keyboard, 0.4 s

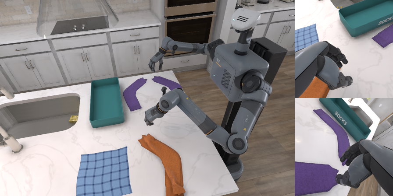R 36 799 1264, -1 100 0, -90 -1 -44, 35, tips 17 21 123, 26 73 125, 6 72 124, -15 72 121. L 6 774 722, 19 89 42, 95 -27 14, 35, tips 17 -21 124, 26 -72 124, 6 -73 124, -15 -72 121. Base. Camera 899, -3 66 75, 100 5 0

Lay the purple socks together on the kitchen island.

L> d46 r18 w171 k3 q1 l7 x1
